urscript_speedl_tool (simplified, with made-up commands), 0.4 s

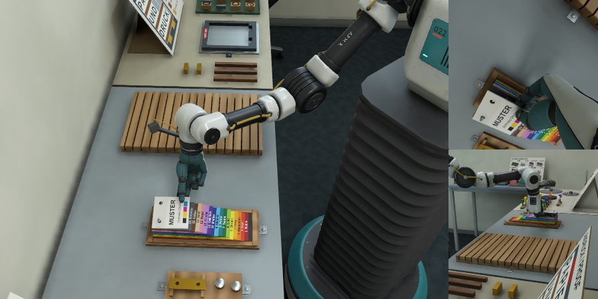R -115 970 712, -13 57 -81, 6 82 57, 0, tips 14 39 124, 24 53 126, 7 53 126, -10 43 56, -22 42 50. Base. Camera 1853, 0 74 68, 100 0 0

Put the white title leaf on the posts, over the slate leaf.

speedl(in_tool([-0.003, -0.001, 0.003, -0.32, 0.05, -0.10]), a=5)
rq_move(254)
set_thumb([-0.001, -0.002, 0.001])
set_index([0.000, 0.000, 0.000])
set_middle([0.000, 0.000, 0.000])
set_ring([0.000, 0.000, 0.000])
set_little([0.000, 0.000, 0.000])
set_base([0.000, 0.000, 0.000])
